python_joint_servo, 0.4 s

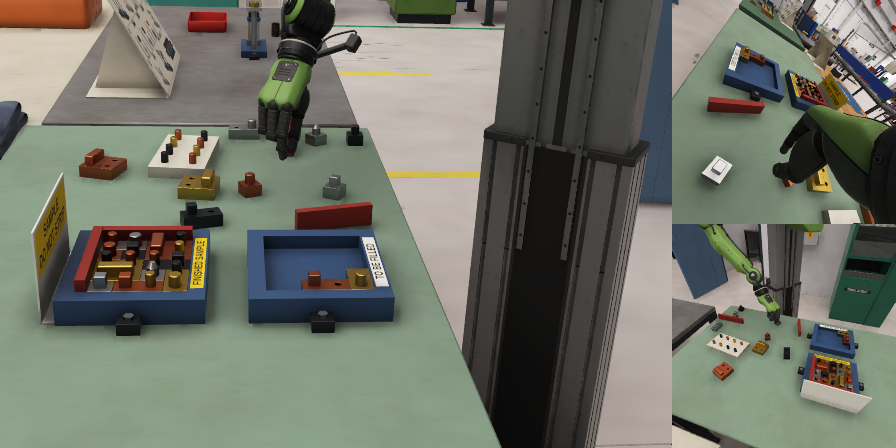R joints -56 59 116 -21 52, 236 -351 84, 0 -1 -100, 99 14 0, 8, tips 15 30 125, 15 63 126, 7 43 74, -10 40 66. Torso joints 932. Base. Camera 1431 410 558, -80 -45 -39, -50 87 4
arm.servo_j([-0.977, 1.035, 2.025, -0.362, 0.911])
arm.gripper.move(0.008)
arm.move_thumb(0.015, 0.030, 0.125)
arm.move_index(0.015, 0.063, 0.126)
arm.move_middle(0.007, 0.043, 0.074)
arm.move_ring(-0.010, 0.040, 0.066)
torso.move(0.932)
base.move(0.000, 0.000, 0.000)

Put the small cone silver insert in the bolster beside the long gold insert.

arm.servo_j([-0.973, 1.033, 2.028, -0.368, 0.908])
arm.move_middle(0.007, 0.043, 0.073)
base.move(-0.062, 0.007, -0.231)
